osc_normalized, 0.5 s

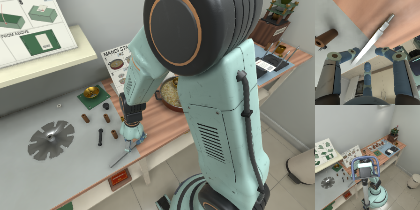R 320 130 54, -7 20 -98, -95 -30 1, 43, tips 0 -30 147, 25 15 147, -25 15 147. Base. Head -32 52. Camera 36 170 670, 52 -33 -79, -53 -85 0

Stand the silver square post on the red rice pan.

[-0.015, 0.068, -0.075, 0.000, 0.012, -0.096, 0.38, 0.000, 0.000, 0.000, 0.000, 0.000, 0.000, 0.000, 0.000, 0.000, 0.000, 0.000, 0.000, 0.000, 0.000]
